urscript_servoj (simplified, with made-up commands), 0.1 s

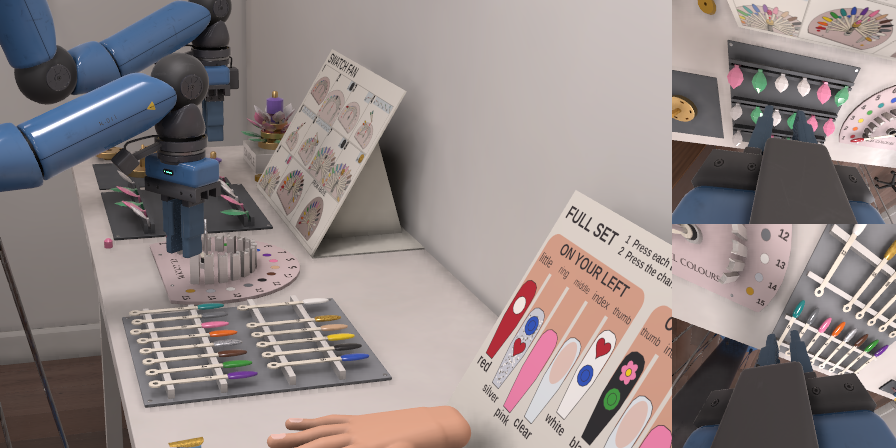R joints -17 -11 121 0 -109 -20, 345 -133 100, 0 1 -100, 60 -80 -1, 20. L joints 22 13 100 0 -112 -22, 473 375 135, 1 -1 -100, 0 -100 1, 31. Torso joints 758. Base. Camera 148 -1572 594, 26 92 -31, 96 -27 1
right: servoj([-0.2964, -0.1980, 2.1040, 0.0074, -1.9041, -0.3502])
right: rq_move(201)
left: servoj([0.3892, 0.2204, 1.7430, 0.0080, -1.9603, -0.3865])
left: rq_move(171)
set_torso([0.758])
set_base([0.000, 0.000, 0.0000])

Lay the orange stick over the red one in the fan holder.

right: servoj([-0.0886, -0.2651, 2.1187, -0.0034, -1.8586, -0.2036])
left: servoj([0.3888, 0.2207, 1.7423, 0.0069, -1.9598, -0.3864])
set_base([0.000, 0.000, 0.0001])
